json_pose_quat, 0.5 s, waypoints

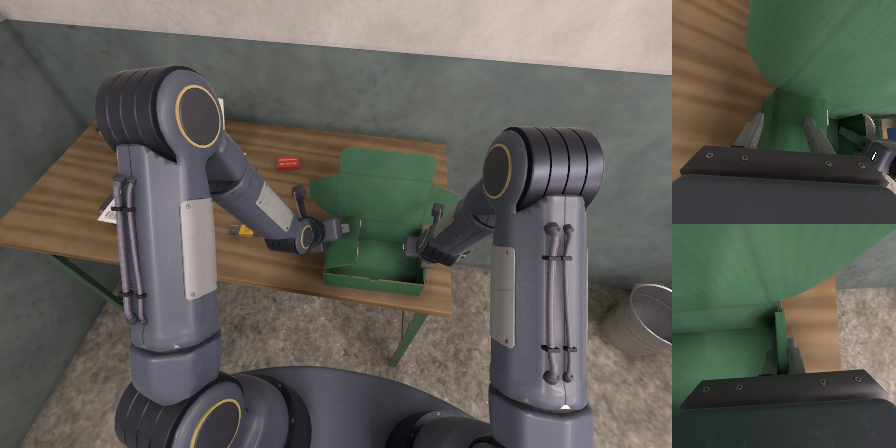R 532 -124 830, 48 3 -88, 5 -100 0, 9. L 504 103 909, 62 -25 -74, 6 -93 37, 58. Base. Head 10 54. Camera 45 14 1582, 58 10 -81, 17 -98 0
{"right": {"position": [0.532, -0.124, 0.830], "rotation": [0.008, -0.969, -0.026, -0.245], "gripper": 0.009}, "left": {"position": [0.504, 0.103, 0.909], "rotation": [0.166, 0.930, 0.090, 0.316], "gripper": 0.058}, "base": [0.000, 0.000, 0.000], "head": [0.175, 0.944]}

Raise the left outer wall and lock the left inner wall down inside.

{"right": {"position": [0.530, -0.125, 0.827], "rotation": [0.007, -0.969, -0.029, -0.243], "gripper": 0.000}, "left": {"position": [0.514, 0.097, 0.853], "rotation": [0.022, 0.967, 0.038, 0.252], "gripper": 0.039}}
